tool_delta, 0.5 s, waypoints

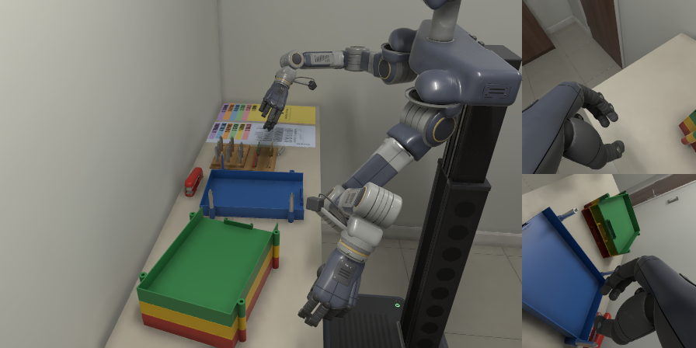R 27 634 1393, -42 91 -2, -7 -5 -100, 29, tips 15 25 124, 24 68 125, 7 69 125, -10 41 66, -21 39 59. L 95 652 593, -31 91 26, 32 -16 93, 26, tips 16 -26 125, 24 -67 126, 7 -67 125, -10 -40 67, -22 -39 60. Base. Camera 868, 0 52 86, 100 0 0

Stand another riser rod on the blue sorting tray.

R500500500500500500499t500500500i500500500m500500500r500500499l500500500 L549523552486522419501t500500500i500500500m500500500r500500500l500500500 B500500500
